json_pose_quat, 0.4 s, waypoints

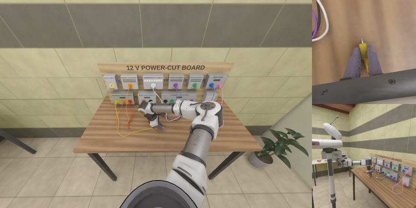R 729 -8 817, 3 -49 -87, -100 -6 -1, 13. Base. Camera 255 5 1443, 76 4 -65, 6 -100 0
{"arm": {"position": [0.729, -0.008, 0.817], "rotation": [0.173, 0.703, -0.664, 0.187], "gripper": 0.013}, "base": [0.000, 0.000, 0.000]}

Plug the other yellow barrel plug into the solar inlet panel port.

{"arm": {"position": [0.728, 0.006, 0.863], "rotation": [0.167, 0.714, -0.652, 0.191], "gripper": 0.000}}
